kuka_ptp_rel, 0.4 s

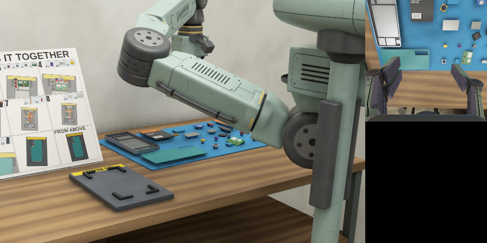R joints -34 108 72 95 69 105 121, 687 -146 160, 0 0 -100, -16 -99 0, 88. Torso joints 617. Base. Camera -332 943 477, 67 -70 -26, -72 -69 3

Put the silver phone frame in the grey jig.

PTP_REL {A1 -3.68, A2 -1.84, A3 7.12, A4 -5.16, A5 3.82, A6 -4.97, A7 11.37}
